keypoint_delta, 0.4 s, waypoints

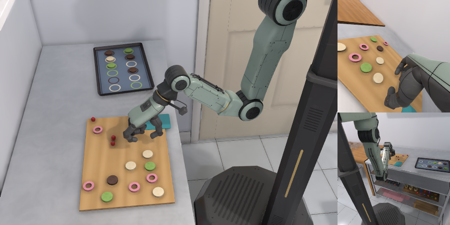R -87 948 919, -3 100 0, -95 -2 -31, 28, tips 22 24 129, 22 88 131, 8 53 89, -14 49 80. Base. Camera 1796, 0 67 75, 100 0 0

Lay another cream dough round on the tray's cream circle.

R513510461505501499497501496t500500500i500500500m500500500r500500500 B500500500
